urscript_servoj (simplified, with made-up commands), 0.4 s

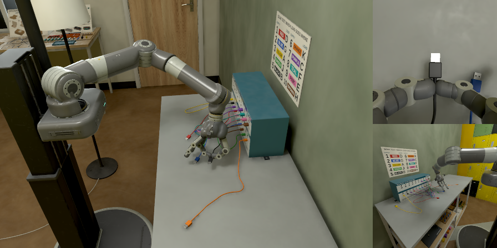R joints -49 87 -72 92 48 81 143, 614 -25 49, -12 -24 -96, -91 40 2, 0, tips 0 -11 159, 30 106 171, 0 9 161, -30 106 171. Torso joints 892. Base. Camera 510 -1015 893, 0 83 -55, 100 -4 -5
servoj([-0.8487, 1.5256, -1.2635, 1.6030, 0.8437, 1.4221, 2.5018])
rq_move(255)
set_thumb([0.000, -0.011, 0.159])
set_index([0.030, 0.106, 0.171])
set_middle([0.000, 0.009, 0.161])
set_ring([-0.030, 0.106, 0.171])
set_torso([0.892])
set_base([0.000, 0.000, 0.0000])

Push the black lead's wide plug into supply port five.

servoj([-0.9195, 1.4907, -1.3104, 1.5847, 0.7078, 1.4401, 2.4696])
set_thumb([0.000, -0.004, 0.155])
set_index([0.030, 0.102, 0.172])
set_middle([0.000, -0.002, 0.155])
set_ring([-0.030, 0.104, 0.172])
set_base([0.000, 0.000, -0.0002])
